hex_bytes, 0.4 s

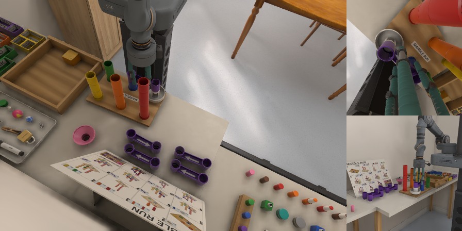R -54 690 541, 0 100 -1, -38 0 -93, 56. Base. Camera 791, 9 87 49, 99 -11 0

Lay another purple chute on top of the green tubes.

8D882449A8008008008F4800800800
